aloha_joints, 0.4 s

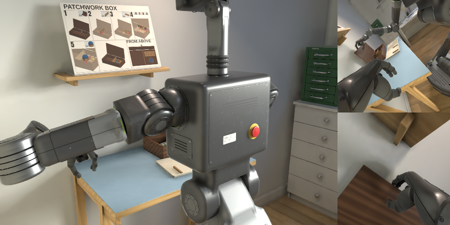R joints 35 23 -13 94 12 -41 17, 672 -258 245, 72 4 -70, 69 3 72, 34, tips 15 22 124, 24 71 125, 6 71 125, -10 40 66, -22 39 60. L joints 29 79 -39 105 -52 67 100, 342 301 132, 1 -24 -97, -3 97 -24, 40, tips 15 -19 124, 24 -74 125, 6 -75 125, -10 -40 66, -21 -39 59. Torso joints 321. Base. Camera -631 630 604, 79 -56 -26, -59 -81 -2
[0.513, 1.374, -0.683, 1.829, -0.909, 1.168, 1.738, 0.42, 0.015, -0.019, 0.124, 0.024, -0.074, 0.125, 0.006, -0.075, 0.125, -0.010, -0.040, 0.066, -0.021, -0.039, 0.059, 0.614, 0.408, -0.223, 1.647, 0.207, -0.711, 0.297, 0.35, 0.015, 0.022, 0.124, 0.024, 0.071, 0.125, 0.006, 0.071, 0.125, -0.010, 0.040, 0.066, -0.022, 0.039, 0.060, 0.321, 0.000, 0.000, 0.000]

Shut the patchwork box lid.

[0.513, 1.374, -0.683, 1.829, -0.909, 1.168, 1.738, 0.42, 0.015, -0.019, 0.124, 0.024, -0.074, 0.125, 0.006, -0.075, 0.125, -0.010, -0.040, 0.066, -0.021, -0.039, 0.059, 0.597, 0.412, -0.217, 1.673, 0.205, -0.721, 0.302, 0.36, 0.015, 0.022, 0.124, 0.024, 0.071, 0.125, 0.006, 0.072, 0.125, -0.010, 0.040, 0.065, -0.021, 0.040, 0.060, 0.321, 0.000, 0.000, 0.000]
